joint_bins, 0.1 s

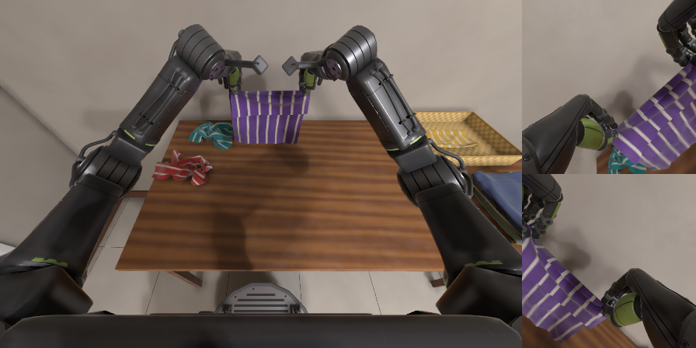R joints 67 24 -41 96 29 -83 32, 634 -127 1074, 36 0 -93, 92 16 35, 0, tips 14 36 124, 21 51 125, 4 49 125, -12 47 121, -28 49 109. L joints 69 18 -46 94 24 -85 37, 634 73 1077, 37 0 -93, -92 16 -36, 0, tips 16 -38 125, 22 -51 126, 4 -55 125, -13 -47 122, -28 -49 109. Torso joints 391. Base. Head 0 52. Camera 99 0 1353, 61 0 -79, 0 -100 0

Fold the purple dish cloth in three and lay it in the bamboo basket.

128 128 128 128 128 128 128 0 128 128 128 128 128 128 128 128 128 128 128 128 128 128 128 128 128 128 128 128 128 128 0 128 128 128 128 128 128 128 128 128 128 128 128 128 128 128 128 128 128 128 128 128
